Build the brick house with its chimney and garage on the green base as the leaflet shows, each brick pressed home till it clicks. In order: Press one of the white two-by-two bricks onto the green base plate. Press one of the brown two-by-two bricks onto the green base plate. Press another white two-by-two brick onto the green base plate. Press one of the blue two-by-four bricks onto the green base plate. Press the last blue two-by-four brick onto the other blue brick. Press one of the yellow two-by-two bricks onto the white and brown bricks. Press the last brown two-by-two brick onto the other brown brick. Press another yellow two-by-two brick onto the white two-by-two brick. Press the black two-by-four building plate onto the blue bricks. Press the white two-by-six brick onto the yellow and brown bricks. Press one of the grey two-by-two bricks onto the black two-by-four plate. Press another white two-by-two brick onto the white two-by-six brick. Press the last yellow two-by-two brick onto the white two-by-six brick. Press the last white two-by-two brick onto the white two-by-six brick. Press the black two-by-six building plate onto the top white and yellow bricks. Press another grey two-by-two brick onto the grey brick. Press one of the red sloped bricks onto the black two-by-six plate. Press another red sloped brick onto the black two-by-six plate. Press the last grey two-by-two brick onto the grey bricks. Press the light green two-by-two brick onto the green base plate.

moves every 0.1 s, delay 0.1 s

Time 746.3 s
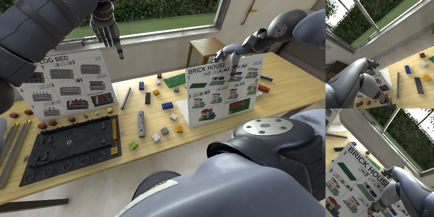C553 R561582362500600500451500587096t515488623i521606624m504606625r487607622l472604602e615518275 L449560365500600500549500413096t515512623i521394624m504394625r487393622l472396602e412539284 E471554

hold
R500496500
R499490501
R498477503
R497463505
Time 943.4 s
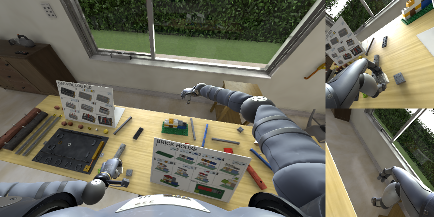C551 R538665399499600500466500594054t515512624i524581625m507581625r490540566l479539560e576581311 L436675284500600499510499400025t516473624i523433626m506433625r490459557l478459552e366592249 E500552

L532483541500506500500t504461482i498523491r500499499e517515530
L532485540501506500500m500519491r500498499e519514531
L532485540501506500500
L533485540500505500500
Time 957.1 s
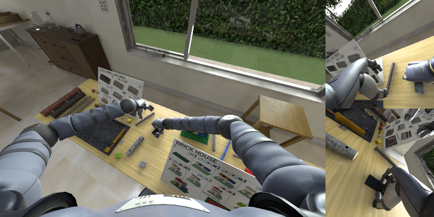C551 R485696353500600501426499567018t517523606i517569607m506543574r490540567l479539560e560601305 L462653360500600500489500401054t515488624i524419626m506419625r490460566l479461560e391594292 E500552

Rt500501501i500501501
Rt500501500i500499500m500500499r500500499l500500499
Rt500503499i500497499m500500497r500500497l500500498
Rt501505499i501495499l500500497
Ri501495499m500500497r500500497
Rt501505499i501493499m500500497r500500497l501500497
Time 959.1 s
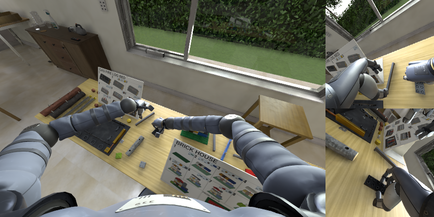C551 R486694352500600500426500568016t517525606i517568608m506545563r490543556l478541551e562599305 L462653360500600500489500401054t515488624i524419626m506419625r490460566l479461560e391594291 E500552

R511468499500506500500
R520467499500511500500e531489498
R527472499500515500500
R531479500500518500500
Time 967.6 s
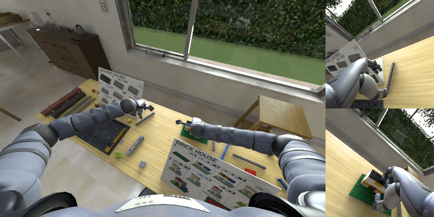C551 R544674345500600505540495592027t516518606i516576607m506543574r490540566l479539560e602600285 L462652361500600501489501401054t515488624i524419626m506419625r490460566l479461560e391594293 E500552

R503494501
R502496501i500500501
R501493500i500501499
R500489500i500500496
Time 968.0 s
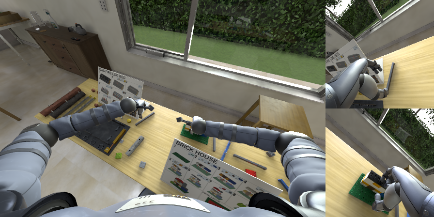C551 R544671344500600500539500592026t516518606i516575613m506543574r490540566l479539560e603597285 L462652360500600500489500401054t515488624i524419626m506419625r490460566l479461560e391594291 E500552

R500483500i501500495
R500478500
R500480500i500501498
R500486500
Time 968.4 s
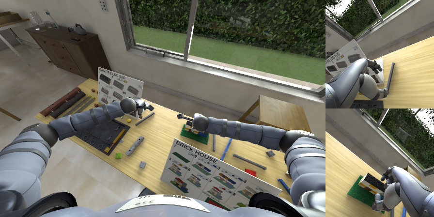C551 R544663344500600500539500592026t516518606i517575608m506543574r490540566l479539560e605594285 L462653360500600500489500401054t515488624i524419626m506419625r490460566l479461560e391594291 E500552

R500493500
R500498500
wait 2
Rt500500501i500501502m500500501
Rt501496508i500507510m499501512
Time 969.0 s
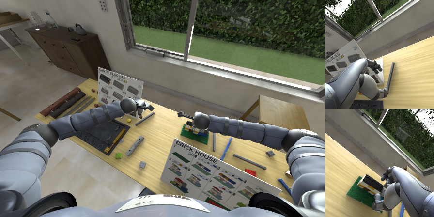C551 R544660344500600499539501592026t516518606i516576608m506543574r490540566l479539560e606593286 L462653360500600500489500401054t515488624i524419626m506419625r490460566l479461560e391594292 E500552

Rt503486515i502518516m498515535
Rt500476515i505525513m499537546
Rt499476509i507520506m501557537
Rt500484502i506510501m502547517
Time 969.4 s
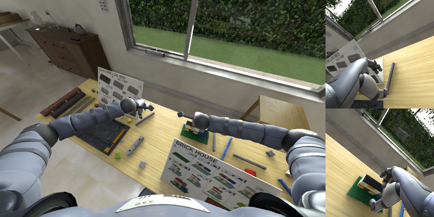C551 R544660344500600499539501592068t518500623i519599625m505566617r490540566l479539560e606593286 L462653360500600500489500401054t515488624i524419626m506419625r490460566l479461560e391594292 E500552

Rt498493499i503503499m501529502
Rt498497499m500511499
hold
hold
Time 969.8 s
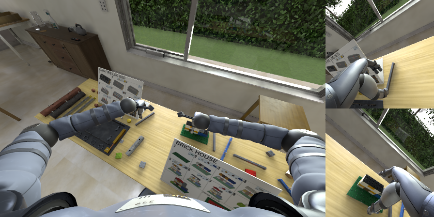C551 R544660344500600499539501592096t515488623i523601626m506606625r490540566l479539560e606593286 L462653360500600500489500401054t515488624i524419626m506419625r490460566l479461560e391594292 E500552

hold
R505500499500501500500t500508502i501499500m500496500
R511501497500502500500t500517502i501491500m500488500e507495496
R518501494500503500500t500516501m500488500e511493492
R526502493500505500500t500511500m500488500e515493487
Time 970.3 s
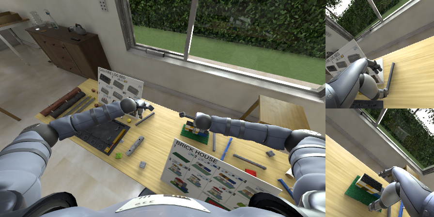C551 R548661343500600499541501591082t515499625i524595627m506598625r490540566l479539560e607592285 L462653360500600500489500401054t515488624i524419626m506419625r490460566l479461560e391594292 E500552

R534503490500507500500t500509499i500493499m500488500e518492482
R540503488500508500500i500490500m500488500e521489478
R546503487500509500500t500506500i500491500m500495500e522487475
R549504486500510500500i500496500m500496500e522485473
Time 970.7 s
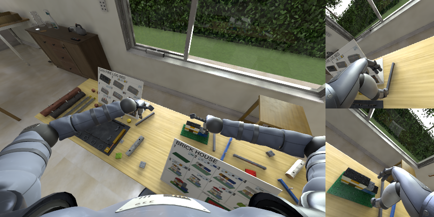C551 R563662338500600500550501586059t515510624i524585626m506584625r490540566l479539560e615588277 L462653360500600500489500401054t515488624i524419626m506419625r490460566l479461560e391594292 E500552

R550504485500510500500t500503500e520483474
R550504485500510500500t500513499i499495499m500492499r500501498l500500498
R550504485500510500500t500505500i500497500m500497500r500500499l500500499
R550504486500509500500t500497500i500500499m500501500r500500501l500500501
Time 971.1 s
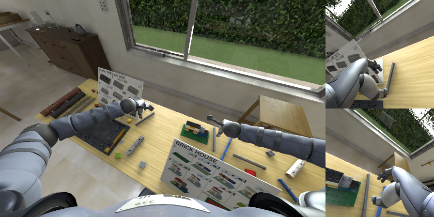C551 R588664331499600500564501576044t515520624i523579625m506578625r490540565l479539559e625579263 L462653360500600500489500401054t515488624i524419626m506419625r490460566l479461560e391594292 E500552

R550505486500509500500i500502500r500500501l500500501
R550506486500510500500
R549507485500510500500
R549508486500510499500
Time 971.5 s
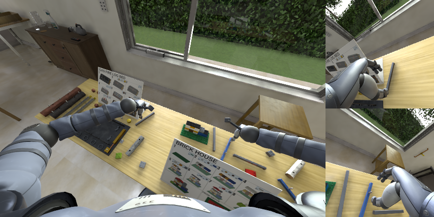C551 R610666325499600500575501566054t515513624i523581625m506581625r490540566l479539560e630572253 L462653360500600500489500401054t515488624i524419626m506419625r490460566l479461560e391594292 E500552

R549510486500510499500
R549511486500510500500
R549513485500509500500
R548514486500509500500
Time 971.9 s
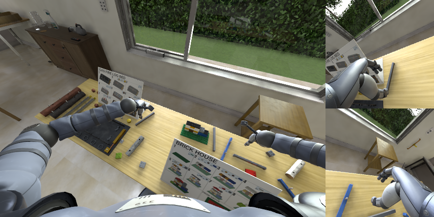C551 R629671320499600500583501556054t515512624i523581625m506581625r490540566l479539560e631569250 L462653360500600500489500401054t515488624i524419626m506419625r490460566l479461560e391594292 E500552

R548513486500510500500
R547513486500510499500
R545513487500509499500
R542513488500508500500e499504505
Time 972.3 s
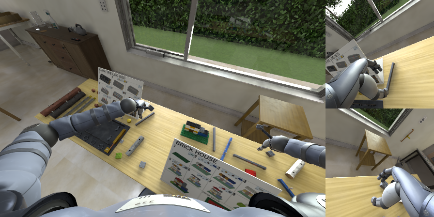C551 R650677313500600500590500543054t515512624i523581625m506581625r490540566l479539560e631569248 L462653360500600500489500401054t515488624i524419626m506419625r490460566l479461560e391594292 E500552

R537511490500507500500
R530509492500506499500
R521510493500504499500
R513509496500503500500
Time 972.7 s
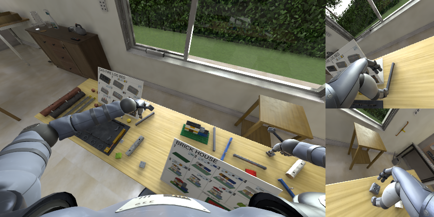C551 R665681309500600500594500534054t515512624i523581625m506581625r490540566l479539560e631571250 L462652360500600500489500401054t515488624i524419626m506419625r490460566l479461560e391594292 E500552

R506507498
R501505499
R500503500
R500502500
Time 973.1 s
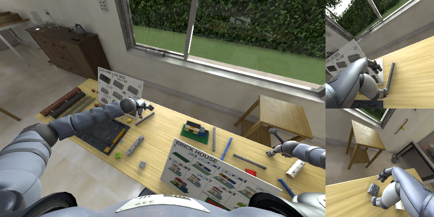C551 R668684308499600500595501532054t515512624i523581625m506581625r490540566l479539560e630574251 L462652360500600500489500401054t515488624i524419626m506419625r490460566l479461560e391594292 E500552

hold
hold
hold
R498505500500500499500t500509500i500492500m500492500
R497510500500501499500t500513500i500488500m500488500
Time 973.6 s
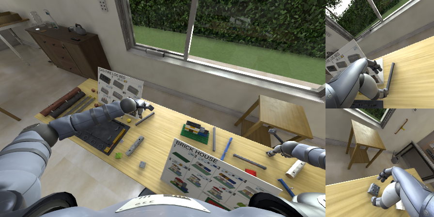C551 R668685309499600500595501532054t515512624i523581625m506581625r490540566l479539560e630574251 L462652360500600500489500401054t515488624i524419626m506419625r490460566l479461560e391594292 E500552

R498511500t500513500i500488500m500488500
R500509499t500510500i500488500m500488500
R499505499t500508500i500495500m500495500
R499502500t500506499i500497499m500497499
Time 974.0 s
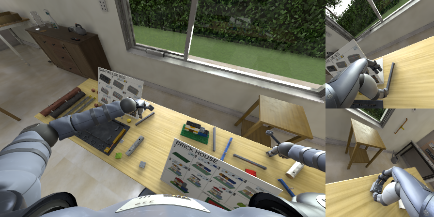C551 R667689308500600500595500532029t515525624i524568626m506568625r490540566l479539560e629578253 L462652360500600500489500401054t515488624i524419626m506419625r490460566l479461560e391594292 E500552

Rt502524492i498490496m500490495r500500498l500500498
Rt505539482i497481493m499481491r500500497l501500497
Rt505543479i497478492m499479490
Rt506543478i498476491m499477489r500500497l501501497
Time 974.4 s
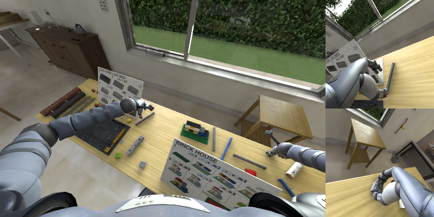C551 R667689309500600500595500532026t515527624i523567625m506567625r490540564l479539558e629578253 L462652360500600500489500401054t515488624i524419626m506419625r490460566l479461560e391594292 E500552

Rm500477490r500500497
Rl500500498
R500500500r500500497l500500498
R500496500
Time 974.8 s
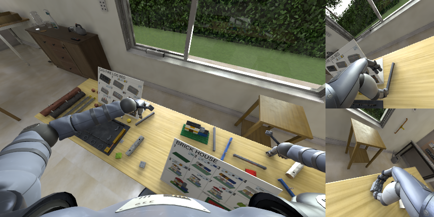C551 R667689308500600500595500532025t516527624i525567625m508568625r491540561l479540555e628578253 L462652360500600500489500401054t515488624i524419626m506419625r490460566l479461560e391594292 E500552

R500489500t505542479i495477492r500501497l500501498
R499480500
R496474501500499500500t505541480i496478492l500501498
R484472505500496500500t505540481m496478490r499501499
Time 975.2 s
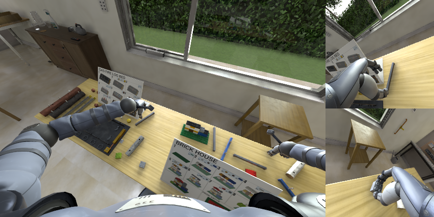C551 R667685308500600500595500532025t515527624i524567625m509568625r491541558l479540553e630574251 L462652360500600500489500401054t515488624i524419626m506419625r490460566l479461560e391594291 E500552

R471473510500493500500
R460479514500491500500t505538482i496479492r499501499l500501499
R454484516500489500500i496479493m499479491r500501499
R451487517500489501500
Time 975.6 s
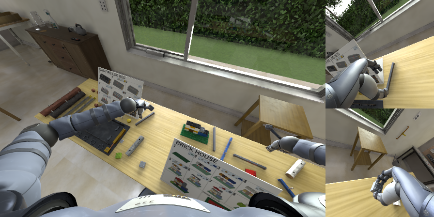C551 R655674312501600500592499540025t515527624i524567625m505567625r490542557l478541551e632567247 L462652360500600500489500401054t515488624i524419626m506419625r490460566l479461560e391594292 E500552

R451489517500489501500t505540481i497478492r500501499
R450489517500488500500
R450490517500488500500
R450491517500488500500e497505512
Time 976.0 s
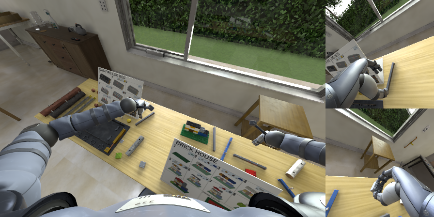C551 R631667321501600500582499558025t516527624i523567625m504567625r490543556l478542551e632568249 L462652360500600500489500401054t515488624i524419626m506419625r490460566l479461560e391594292 E500552

R450492517500488501500
R450494517500488501500
R450497517500489500500
R450497517500489500500
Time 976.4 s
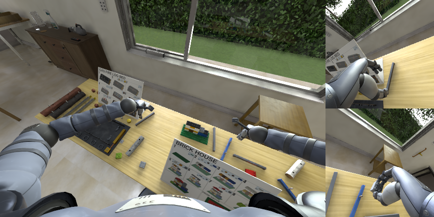C551 R612665327500600500572500570025t516527624i523567625m504566625r490543556l478542551e630571253 L462653360500600500489500401054t515488624i524419626m506419625r490460566l479461560e391594292 E500552

R449497517500488501500
R449497517500488501500
R450498517500488500500e486515526
R452498517500489500500t503540481
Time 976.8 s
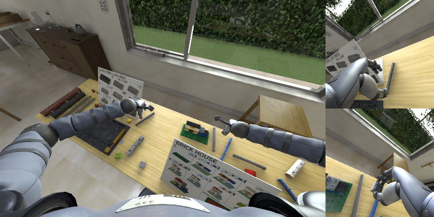C551 R586664336500600500556500583025t516527624i523567625m504566625r490543556l478542551e624581265 L462653360500600500489500401054t515488624i524419626m506419625r490460566l479461560e391594292 E500552

R456498516500490500500
R462499513500491500500
R468500510500492500500
R477501507500494500500
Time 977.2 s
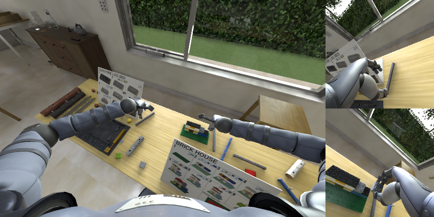C551 R570663341500600500545500589025t516527624i523567625m504567625r490543556l478542551e619585273 L462653360500600500489500401054t515488624i524419626m506419625r490460566l479461560e391594291 E500552

R484503505500496501500
R492504503
R498505501
R500504500
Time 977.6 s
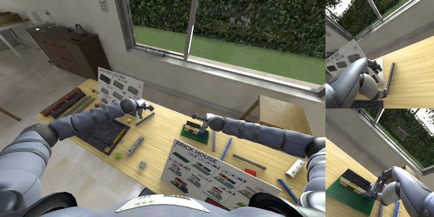C551 R562664344500600500539500592025t516527624i523567625m504567625r490543556l478542551e615588276 L462653360500600500489500401054t515488624i524419626m506419625r490460566l479461560e391594292 E500552

hold
R500501499
Rt502540481
hold
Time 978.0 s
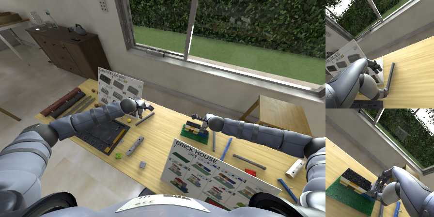C551 R562666344499600500539500592025t516527624i523567625m504567625r490543556l478542551e615589277 L462653360500600500489500401054t515488624i524419626m506419625r490460566l479461560e391594292 E500552

R500500500
hold
hold
R498506498505498498500t504539482m501479490e499502500
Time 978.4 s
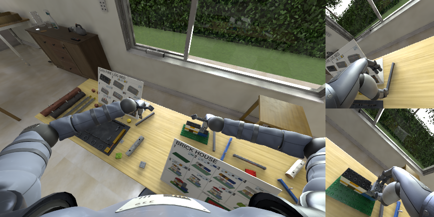C551 R562666344499600500539500592025t514527624i523567625m504567625r490543556l478542551e615589276 L462653360500600500489500401054t515488624i524419626m506419625r490460566l479461560e391594292 E500552

R497512497510496496500
R497512497510497496500
R498509497508499496500
R498506498505500498500
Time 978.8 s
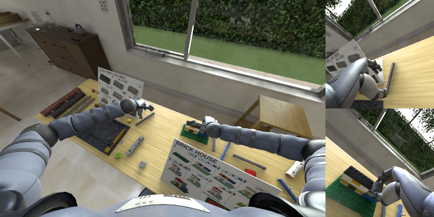C551 R561669343504599510535489593025t514527624i523567625m506567625r490543556l478542551e614591275 L462653360500600500489500401054t515488624i524419626m506419625r490460566l479461560e391594292 E500552

R499504500
R500502503t504538483i498479493m499480491
R500501504499500500500
R501502505493500503500
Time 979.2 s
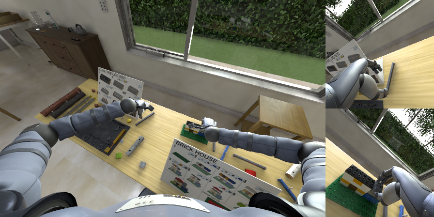C551 R561671344505599515535484592025t514527624i523567625m506567625r490543556l478542551e613593275 L462653360500600500489500401054t515488624i524419626m506419625r490460566l479461560e391594292 E500552

R501504506487500505500
R501506504490500504500
R501509501t505537484i497481493
R500512499
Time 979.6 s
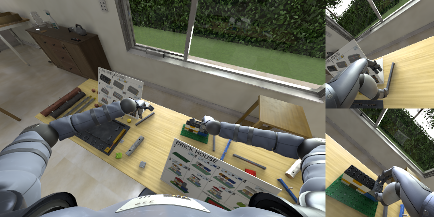C551 R561671346500600503536497593025t514526624i524566625m506567625r490543556l478542551e613591278 L462653360500600501489501401054t515488624i524419626m506419625r490460566l479461560e391594292 E500552

R500515499t505539483
Rt506541481i498479493m499480491
Rt507544479i498479492m499479491
Ri498478492
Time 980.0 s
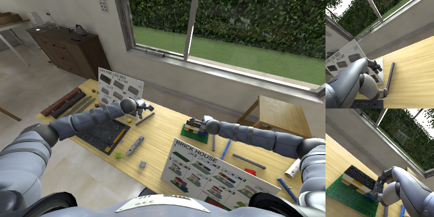C551 R562672347500600504536496593025t513526624i523565625m506566624r490543556l478542551e613592279 L462653361500600501489501401054t515488624i524419626m506419625r490460566l479461560e391595293 E500552

hold
hold
R500506499
R500498500
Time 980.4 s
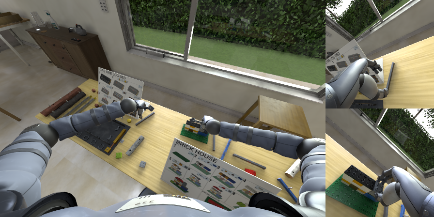C551 R562672346500600503536497593025t513526624i524565625m505566624r490543556l478542551e613592278 L462653361500600501489501401054t515488624i524419626m506419625r490460566l479461560e391595293 E500552

R500496500
R500495500
Rt507543480i497479492
hold
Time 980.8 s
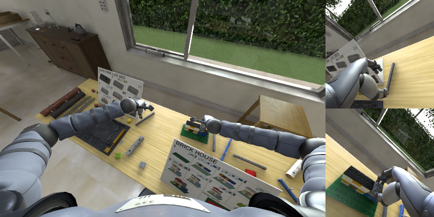C551 R561670345500600502536498593025t514526624i524565625m506566625r490543556l478542551e613591277 L462653360500600500489500401054t515488624i524419626m506419625r490460566l479461560e391594291 E500552

R500499500t506542481i497480493m500480491
hold
hold
Rt506540482i496481493
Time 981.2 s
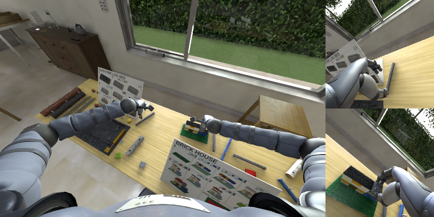C551 R561670345500600502536498593025t514526624i525565625m508566625r490543556l478542551e613591277 L462653360500600500489500401054t515488624i524419626m506419625r490460566l479461560e391594291 E500552

hold
Rt506539483i496482493m497481491
R500499500500501500500
R500493499500505500500e500497504
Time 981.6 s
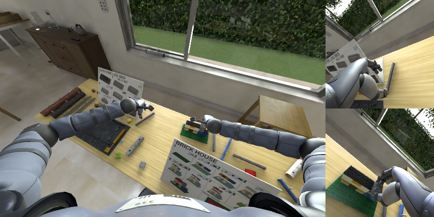C551 R561670345500600502536498593025t514526624i523565625m507566625r490543556l478542551e613591277 L462653360500600500489500401054t515488624i524419626m506419625r490460566l479461560e391594292 E500552

R500488499501509499500t506540482i498481493m499481491
R501495498503507498500t506542481i498480493m500480491
R499506497506502498500
R498511497507500497500
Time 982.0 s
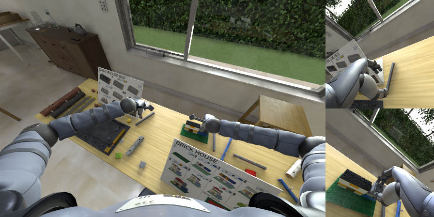C551 R562667345502600505544494590025t514526624i524565625m506566625r490543556l478542551e613590278 L462652360500600500489500401054t515488624i524419626m506419625r490460566l479461560e391594292 E500552

R498509498508500497500
R498506498
R499504500
R499502502t506541482i497481493
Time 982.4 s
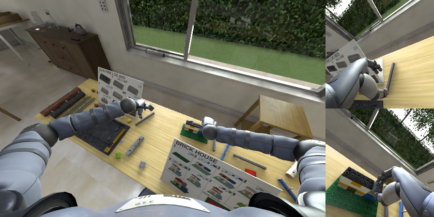C551 R561671344505599514544485589025t514526624i524565625m507566625r490543556l478542551e611594277 L462652360500600500489500401054t515488624i524419626m506419625r490460566l479461560e391594292 E500552

R499501504499500500500
R501501505493500503500
R502502506487500505500
R501505504490500504500
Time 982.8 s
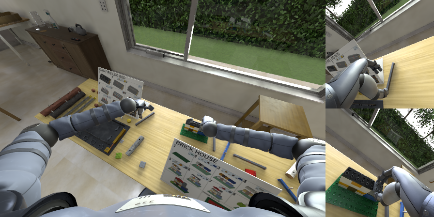C551 R561671346502600507544493589025t514526624i523566625m507566625r490543556l478542551e611594278 L462652360500600500489500401054t515488624i524419626m506419625r490460566l479461560e391594292 E500552

R500508501
R500511499
R500513499t506542481i498481493
R500514499t506543480i498480492
